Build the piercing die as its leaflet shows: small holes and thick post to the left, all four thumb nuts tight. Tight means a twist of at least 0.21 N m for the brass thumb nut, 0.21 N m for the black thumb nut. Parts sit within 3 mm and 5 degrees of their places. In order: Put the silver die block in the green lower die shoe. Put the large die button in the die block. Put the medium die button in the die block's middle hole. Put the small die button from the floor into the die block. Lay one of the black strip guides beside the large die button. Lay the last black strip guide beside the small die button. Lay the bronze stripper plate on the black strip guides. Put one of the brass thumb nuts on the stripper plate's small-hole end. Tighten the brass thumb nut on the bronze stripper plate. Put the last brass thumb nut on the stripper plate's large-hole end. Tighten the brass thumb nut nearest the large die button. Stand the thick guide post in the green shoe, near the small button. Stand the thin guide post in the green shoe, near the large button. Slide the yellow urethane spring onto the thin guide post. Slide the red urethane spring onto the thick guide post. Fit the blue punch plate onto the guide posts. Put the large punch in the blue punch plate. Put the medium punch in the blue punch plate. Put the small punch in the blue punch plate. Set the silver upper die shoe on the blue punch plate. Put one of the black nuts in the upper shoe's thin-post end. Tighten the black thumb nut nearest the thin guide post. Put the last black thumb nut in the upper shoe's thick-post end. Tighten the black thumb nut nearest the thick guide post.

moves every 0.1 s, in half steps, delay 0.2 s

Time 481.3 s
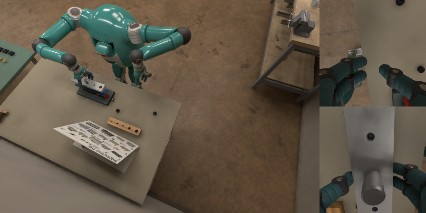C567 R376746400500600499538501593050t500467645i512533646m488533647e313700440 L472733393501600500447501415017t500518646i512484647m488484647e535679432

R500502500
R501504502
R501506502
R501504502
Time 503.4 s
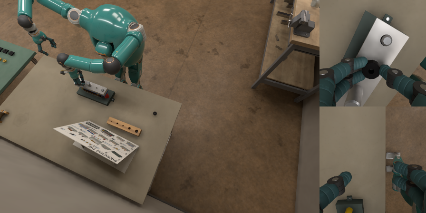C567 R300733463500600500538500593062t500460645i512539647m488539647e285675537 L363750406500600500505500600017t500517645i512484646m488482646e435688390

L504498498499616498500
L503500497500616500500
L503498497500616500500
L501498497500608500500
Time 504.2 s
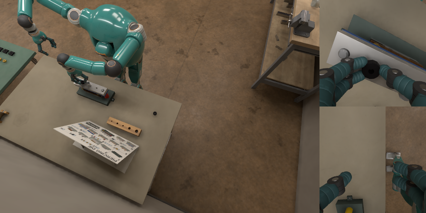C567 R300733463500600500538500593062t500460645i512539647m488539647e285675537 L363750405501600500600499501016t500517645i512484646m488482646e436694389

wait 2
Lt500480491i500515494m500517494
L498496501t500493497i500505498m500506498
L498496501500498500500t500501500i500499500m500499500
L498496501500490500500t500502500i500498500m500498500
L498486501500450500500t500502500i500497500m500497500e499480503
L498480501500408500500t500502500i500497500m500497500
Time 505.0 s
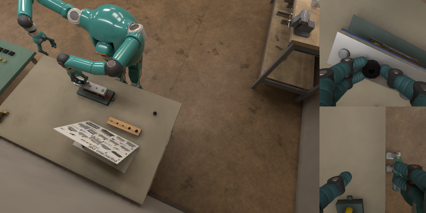C567 R300733463500600500538500593062t500460645i512539647m488539647e285675537 L363750405501600500600499502019t500519645i512483646m488481646e435693389

L498486501500388500500m500498500
L501498502502384499500i500497500
L501500502502384499500t500502500
L500500500500384500500i500498500
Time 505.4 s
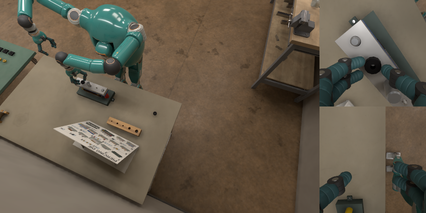C567 R300733463500600500538500593062t500460645i512539647m488539647e285675537 L363747405501600500582500557025t500521645i512480646m488478647e435689390

L498500501500384500500
L498500501501384502500m500499500
L500500500500386500500e502480504
L499500498500384500500
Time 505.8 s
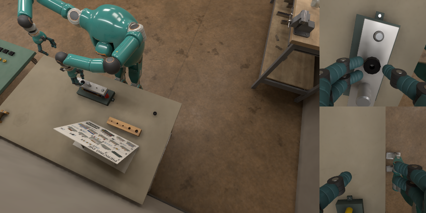C567 R300733463500600500538500593062t500460645i512539647m488539647e285675537 L363747405501600501520499598027t500523645i512478646m488478646e435688390

L499500498500384500500
L500500500501384502500
L500500500501384502500
L499498498500384500500
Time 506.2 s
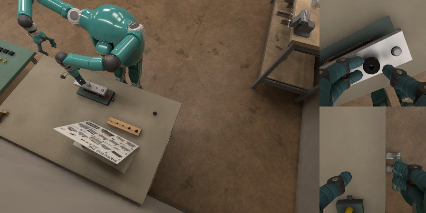C567 R300733463500600500538500593062t500460645i512539647m488539647e285675537 L362747405500600500429500571028t500523645i512478646m488477647e435684391

L499500498502384499500e497478508
L500500500502384499500
L500500500500384500500
L500500500500384500500
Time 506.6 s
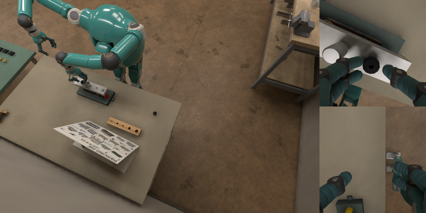C567 R300733463500600500538500593062t500460645i512539647m488539647e285675537 L362747405499600500400499490028t500523645i512478646m488477647e436680392

L502498499501386502500
L502500499501384502500
L502500499500384500500
L500500500502384499500e493472514
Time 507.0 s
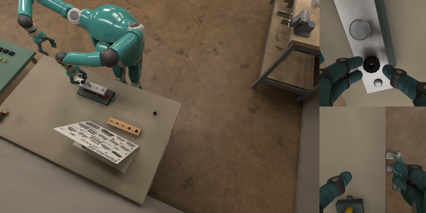C567 R300733463500600500538500593062t500460645i512539647m488539647e285675537 L362747405499600499444499417028t500523645i512478646m488477647e435676393

L500500500502384499500
L500502500500384500500
L502510499500386500500
L503518501501394502500
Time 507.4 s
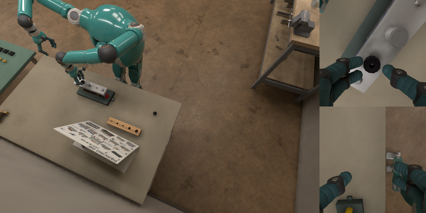C567 R300733463500600500538500593062t500460645i512539647m488539647e285675537 L363747405500600499529499404028t500523645i512478646m488477647e434670396

L500514500501432502500
L500504500500476500500
hold
hold
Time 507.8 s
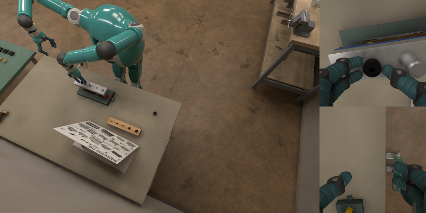C567 R300733463500600500538500593062t500460645i512539647m488539647e285675537 L363750405500600499585499447028t500523645i512478646m488477647e433667398

L502500499t500497500i500504500m500504500
L502500499500502500500t500496500i500505500m500505500
L502500499t500496500
L502500499500510500500t500496500i500505500m500505500
L499500498500550500500t500496500i500500499m500505500
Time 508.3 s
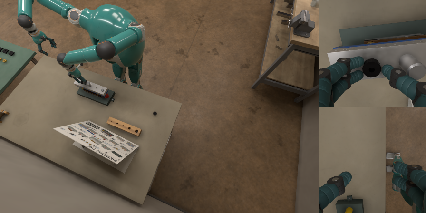C567 R300733463500600500538500593062t500460645i512539647m488539647e285675537 L363750405500600499585499448024t500521645i512480646m488480647e433667398

L499500498500592500500t500496499i500504499m500504499
L499500498500612500500t500486494i500512496m500511496
L499500498499616498500t500476488i500520492m500519492
L497500499497616499500t500474486i500522491m500522490
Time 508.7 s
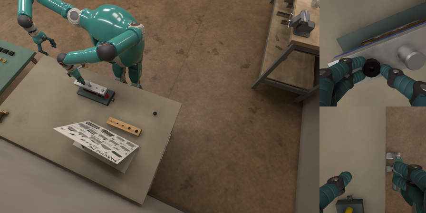C567 R300733463500600500538500593062t500460645i512539647m488539647e285675537 L363750405500600499561499421020t500519646i512481646m488482647e434670396

L498500501498614501500t500474487i500522491m500522490
L498500501500616500500
L498500501500616500500e502516495
L498500501498616501500
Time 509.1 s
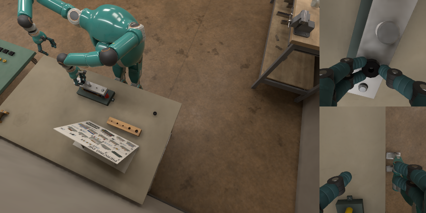C567 R300733463500600500538500593062t500460645i512539647m488539647e285675537 L363750405500600499478499402016t500517644i512484646m488484646e435676394

L498500501498616501500
L500500500500616500500
L501500502500616500500
L501500502498616501500
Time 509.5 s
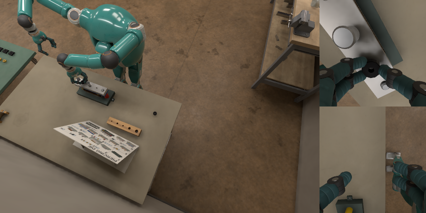C567 R300733463500600500538500593062t500460645i512539647m488539647e285675537 L362750405499600500411499455016t500516644i512484646m488484646e435680392

L501500502498616501500
L501500502500616500500
L500500500500614500500e501510497
L500500500500616500500
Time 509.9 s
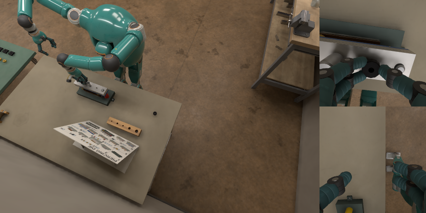C567 R300733463500600500538500593062t500460645i512539647m488539647e285675537 L362750405499600500408499540016t500517644i512484646m488484646e435684391

L503498501498616501500
L503500501500616500500
L502500499500616500500
L502498499500616500500
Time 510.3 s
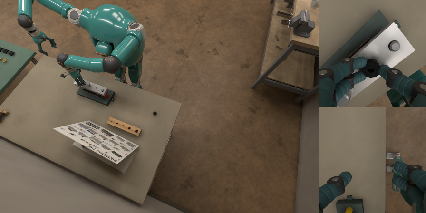C567 R300733463500600500538500593062t500460645i512539647m488539647e285675537 L363750406500600500471500596016t500517644i512484646m488484646e435687390

L502500499500616500500
L502500499500616500500
L501500497500616500500e499504498
L499500498498616501500
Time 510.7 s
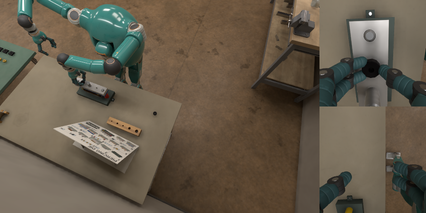C567 R300733463500600500538500593062t500460645i512539647m488539647e285675537 L363750406501600500555499583016t500517644i512484646m488484646e436690390

L499498498498608501500
L499498498499566498500
L500500500499524498500t500477489i500519492m500519492
L500500500500504500500t500482492i500515494m500515494
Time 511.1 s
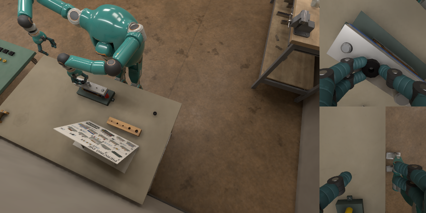C567 R300733463500600500538500593062t500460645i512539647m488539647e285675537 L363750405500600500599500513016t500517644i512484646m488484646e436692389

hold
Lt500486495i500511496m500511496
L498498501t500495498i500504499m500504499
L496498502500498500500t500501500i500499500m500499500
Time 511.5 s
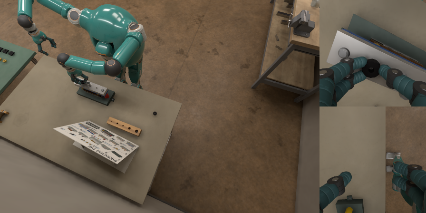C567 R300733463500600500538500593062t500460645i512539647m488539647e285675537 L363750405501600500600499503016t500517645i512484646m488484646e436692389

L496500502t500502500i500498500m500498500
L498498501502490499500t500502500i500496500m500497500
L498488501503450501500t500502499m500497500
L498480501501408502500m500497500
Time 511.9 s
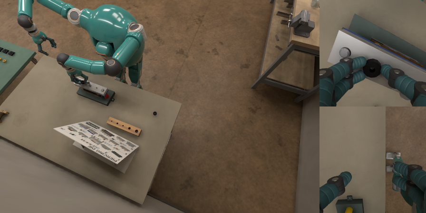C567 R300733463500600500538500593062t500460645i512539647m488539647e285675537 L363750405501600500600499504021t500520645i512482646m488482646e435692389

L500484500500390500500
L501496502502384499500i500498500
L498500501502384499500t500501501m500499500e502482504
L498500501500384500500m500499500
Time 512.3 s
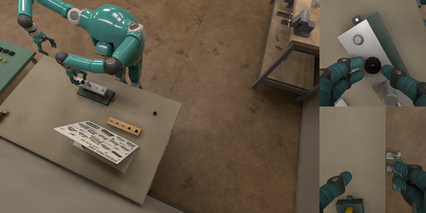C567 R300733463500600500538500593062t500460645i512539647m488539647e285675537 L363747405500600501575500566025t500522644i512480646m488479646e435689390

L500500500500384500500t500501501
L500502500501384502500
L499500498501384502500t500501500
L498498501500384500500
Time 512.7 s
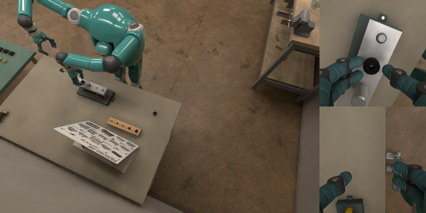C567 R300733463500600500538500593062t500460645i512539647m488539647e285675537 L362748406500600501497499600028t500523645i512478646m488478647e436686390

L498498501502386499500
L500500500502386499500e499478507
L499500498500384500500
L499500498500384500500
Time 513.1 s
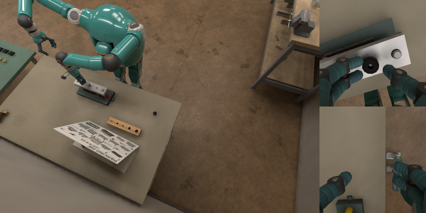C567 R300733463500600500538500593062t500460645i512539647m488539647e285675537 L362747406499600500421499562028t500524645i512478646m488478647e435683391

L499502498500384500500
L499498498500384500500
L502500499501384502500
L502500499501386502500
